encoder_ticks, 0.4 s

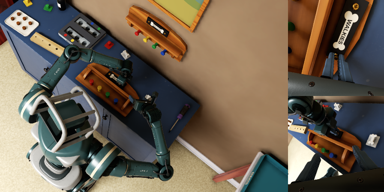R joints 54 52 -34 124 -93 75 27, 436 -123 218, 35 65 -68, 63 -70 -34, 75. L joints 97 11 -108 73 -78 76 157, 525 32 58, 0 0 -100, 99 14 0, 10. Torso joints 334. Base. Camera -149 -333 1671, 39 12 -91, 61 -78 16
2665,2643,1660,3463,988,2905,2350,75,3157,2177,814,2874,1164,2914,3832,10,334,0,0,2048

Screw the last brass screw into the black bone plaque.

2665,2643,1660,3463,988,2905,2350,75,3155,2177,813,2873,1165,2912,3857,0,334,0,0,2048
